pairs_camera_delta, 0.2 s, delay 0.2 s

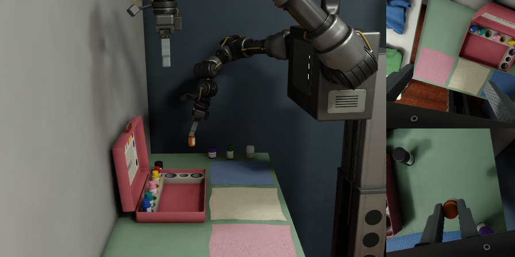R -7 19 1896, -32 91 27, -1 -29 96, 21. L -74 -192 1185, 2 96 30, -6 -29 95, 110. Camera 723, -2 -95 -30

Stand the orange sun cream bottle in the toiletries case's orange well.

R: position x=-34 y=+22 z=-73 rotation rx=+0.3 ry=-1.4 rz=-0.7 grip=-3 | L: position x=+0 y=+0 z=-1
